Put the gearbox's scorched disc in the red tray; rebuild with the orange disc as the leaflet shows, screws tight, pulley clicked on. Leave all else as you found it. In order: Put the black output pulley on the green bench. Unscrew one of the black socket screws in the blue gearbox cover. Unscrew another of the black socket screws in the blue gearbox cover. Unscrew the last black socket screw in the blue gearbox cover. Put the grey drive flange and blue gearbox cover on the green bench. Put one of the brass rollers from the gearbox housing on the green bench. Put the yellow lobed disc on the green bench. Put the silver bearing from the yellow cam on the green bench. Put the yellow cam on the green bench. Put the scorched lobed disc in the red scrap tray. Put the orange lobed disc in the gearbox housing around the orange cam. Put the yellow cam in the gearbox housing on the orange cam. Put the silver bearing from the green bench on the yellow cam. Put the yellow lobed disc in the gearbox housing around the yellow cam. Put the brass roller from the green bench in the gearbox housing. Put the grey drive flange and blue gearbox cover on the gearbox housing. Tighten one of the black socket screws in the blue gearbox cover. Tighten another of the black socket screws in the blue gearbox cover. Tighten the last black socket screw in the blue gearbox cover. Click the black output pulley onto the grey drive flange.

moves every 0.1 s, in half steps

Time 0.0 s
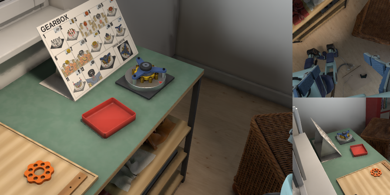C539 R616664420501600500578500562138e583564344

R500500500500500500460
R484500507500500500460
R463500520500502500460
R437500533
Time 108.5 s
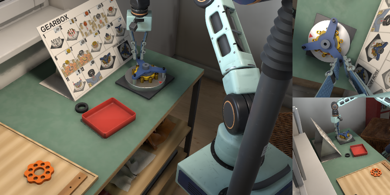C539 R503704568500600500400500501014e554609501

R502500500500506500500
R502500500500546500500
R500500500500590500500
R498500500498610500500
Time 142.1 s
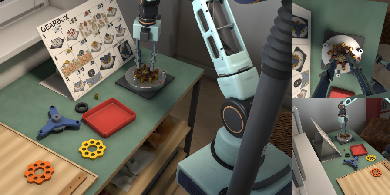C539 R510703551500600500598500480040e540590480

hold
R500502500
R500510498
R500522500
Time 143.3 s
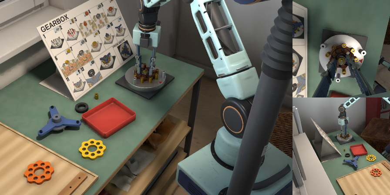C539 R510709551500600500598500480030e539592481

hold
hold
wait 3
R500498500
R500494500
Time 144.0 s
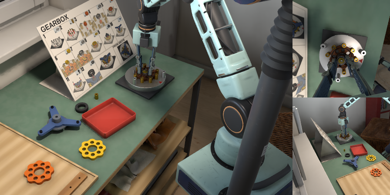C539 R510709551500600500598500480030e539592481

R500490500
R500488500
R500488500
R500486502
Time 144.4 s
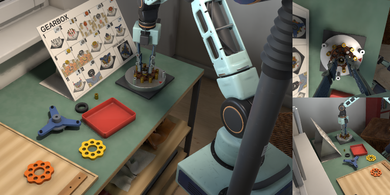C539 R510707551500600500598500480030e539591481

R500480502
R500472496
R491474478
R482480455
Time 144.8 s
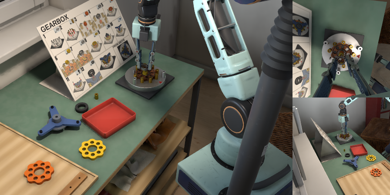C539 R509701548500600500598500480030e540588478

R473490429
R468496413
R464506404
R466516407
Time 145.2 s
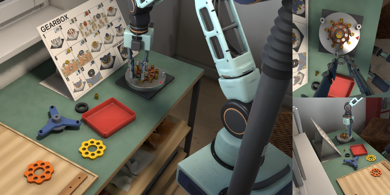C539 R501701529500600501598500480030e539581467

R473542423
R480566445
R487570469
R493554488
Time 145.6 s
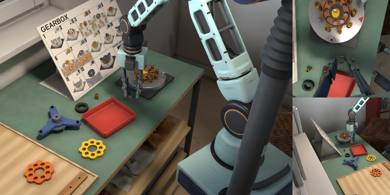C539 R497714518500600500598500480030e534583465

R498528496
hold
hold
hold
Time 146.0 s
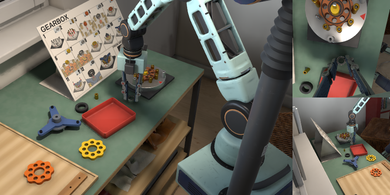C539 R497716518500600500598500480030e533584466

R502510500
R502518500
R500516500
R498510500500500500515
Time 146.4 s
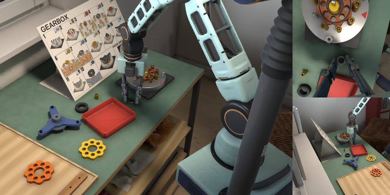C539 R497719518500600500598500480030e532585468

R500504500500500500510
R500502500
hold
hold
hold
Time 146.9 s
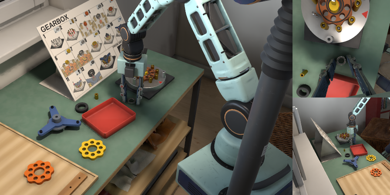C539 R497720518500600500598500480040e532586468

R500486500
R500470502500500500489
R502458502500498500500
R502448504500494500500
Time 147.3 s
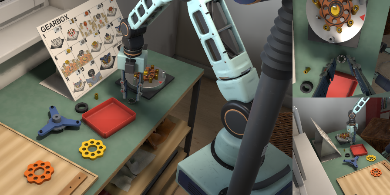C539 R497716518500600500598500480038e534583466

R505434516500492500500
R511426530500492500500
R520438551500492500500
R525460567498492500500
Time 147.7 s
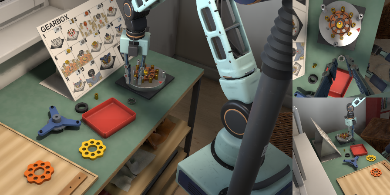C539 R500700525500600501599500487029e540579463

R530482581498492500500
R532496583500490500500
R532508585502490500500
R530516579502492500500
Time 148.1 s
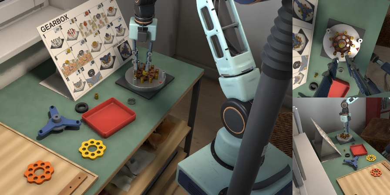C539 R507698543500600500600500494029e541585474

R520528555500494500500
R511532528502494500500
R502522510
hold
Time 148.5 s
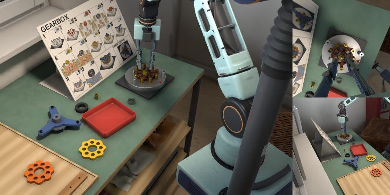C539 R510704551500600500600500498029e541590480

hold
hold
R500512500
R500524500
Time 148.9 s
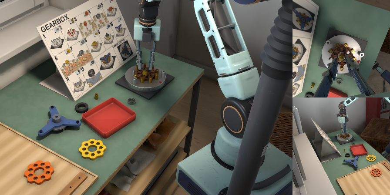C539 R510704551500600500600500498029e541590480

R500528500
R500526500
R500518500
hold
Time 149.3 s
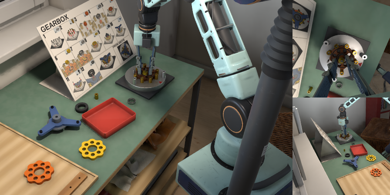C539 R510710551500600500600500498029e540592482

hold
R500498500500500500471
R500500500
hold
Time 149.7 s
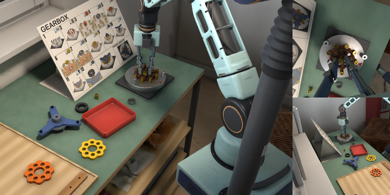C539 R510710551500600500600500498019e540592482

hold
hold
hold
R500498500
R500494500
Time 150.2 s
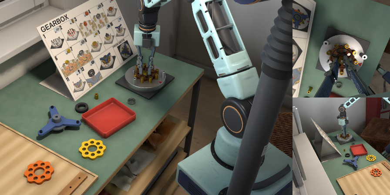C539 R510709551500600500600500498019e540592482

R500490500
R500488500
R500488500
R500486500
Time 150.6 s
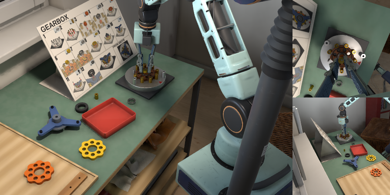C539 R510707551500600500600500498019e540591481

R500480500
R496472498
R477472489
R455478476
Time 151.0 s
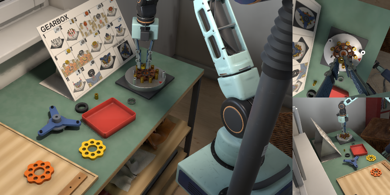C539 R507701549500600500600500498019e540589479

R430490463
R412498456
R404506452
R406514452
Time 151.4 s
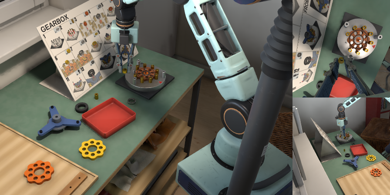C539 R487701539500600500600500498019e533590474

R420540460
R441568469
R465572484
R488556495
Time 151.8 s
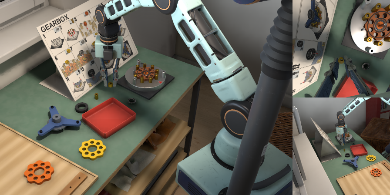C539 R476714534500600500600500498019e523597475

R498530498
R500510500
hold
hold
R500508500
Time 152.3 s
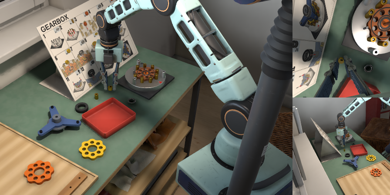C539 R476717534500600500600500498019e523598476

R500518500
R500518500
R500510500498500500515
R500504500500500500510
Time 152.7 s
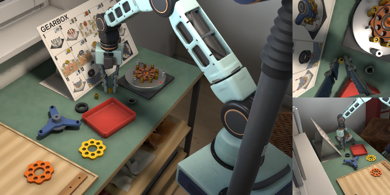C539 R476720534500600500600500498019e522600477

hold
hold
hold
hold
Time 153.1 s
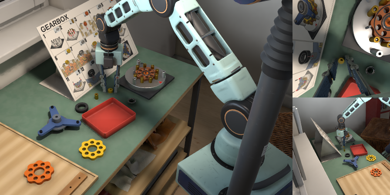C539 R476720534500600500600500498029e522600476

R500486500
R500470500500500500540
R502454500500498500540
R506442504500496500540
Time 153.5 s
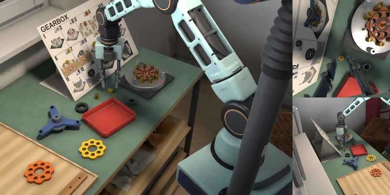C539 R477713534500600501600500499041e523597475

R521430513498496500540
R535424526498494500539
R556440542500494500500
R572466551500494498500
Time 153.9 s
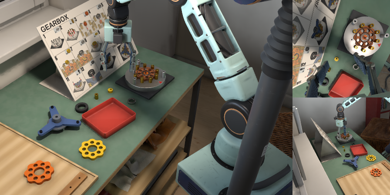C539 R486699541499600500600501503087e531591474

R581488558500492498500
R583500560500492500500
R581508558500494500500
R577514557500494500500
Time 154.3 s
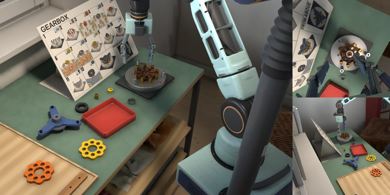C539 R504699554500600500600500509087e538591480

R554526538
R529534521500496500500
R510524508
hold
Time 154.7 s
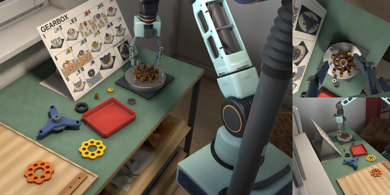C539 R510704558499600499599501511087e541594485

hold
R500500500
Re504500502
R500504500
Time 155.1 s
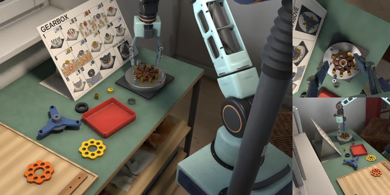C539 R510704558500600500599500511087e541594485

R500508502
R500512502
R500512502
R500512500
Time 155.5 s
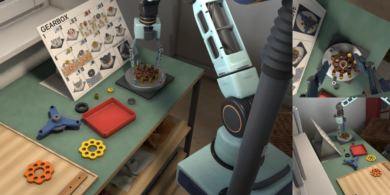C539 R510707558500600500599500511087e541595486

R500512500
R500512500
R500510500
R500510500
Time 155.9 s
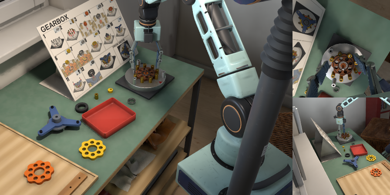C539 R510709558500600500599501511087e541596487

R500512500
R500512500
R500512500
R500510498
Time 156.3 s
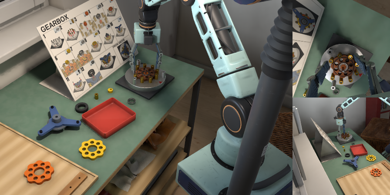C539 R510712558500600500599500511087e541597488

R500508498
R500506498
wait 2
R500500500
hold
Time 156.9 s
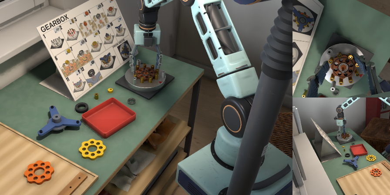C539 R510713558500600500599501511087e540598488

R500500500500500498460
R500500500500500498460
R500500500502500500460
R500500500502500500490
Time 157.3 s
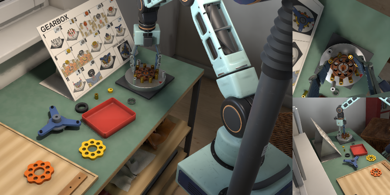C539 R510713558500600500599500511080e540598488

R500500500500500500490
R500502500498500500490
hold
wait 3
R500498500
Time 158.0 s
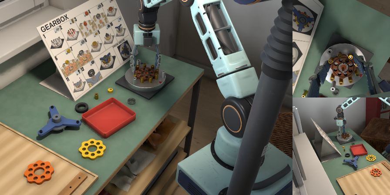C539 R510713558500600500599500511080e540598488

R500494500
R500490502
R500488502
R500488500
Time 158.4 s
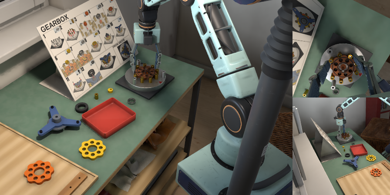C539 R510711558500600500599500511080e540597487

R498486500
R498480500
R500474500
R500472500
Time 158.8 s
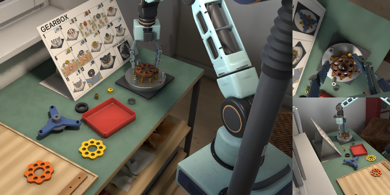C539 R510707558500600500599500511080e541596486

R500472498
R493464486500494500500
R483458471500486500500
R465468443500480500500
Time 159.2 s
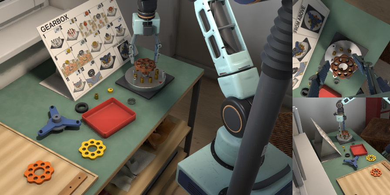C539 R508699555500600500599500516080e542591482

R452486420500478500500
R446494408500476498500
R446498406498474500500
R446500408498474500500
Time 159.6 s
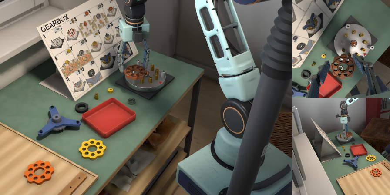C539 R498697539500600501595500531080e540584472

R448500408498476500500
R446500406500476500500
R446500410500474500500
R446500410498474500500
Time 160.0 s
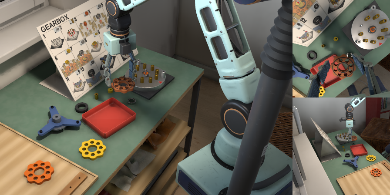C539 R487697518500600501587500549080e538580463

R446508410498476500500
R454532420500476500500
R463554436500476500500
R476562461498480500500
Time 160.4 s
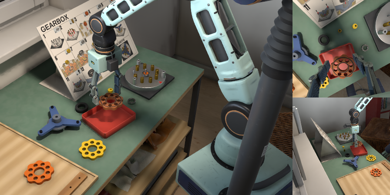C539 R475704499500600501575499566080e533580459

R489552484498486500500
R498530496
R502508500500498502500
hold
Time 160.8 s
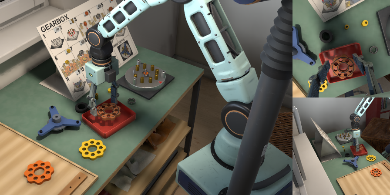C539 R473711496500600500570500571080e530583461

hold
R498514502
R498530504
R500538504
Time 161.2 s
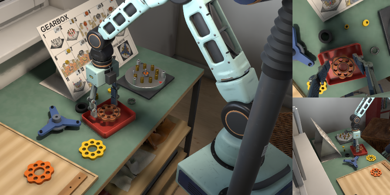C539 R473714497500600500570500571080e528585462

R500532504
R500520502
hold
hold
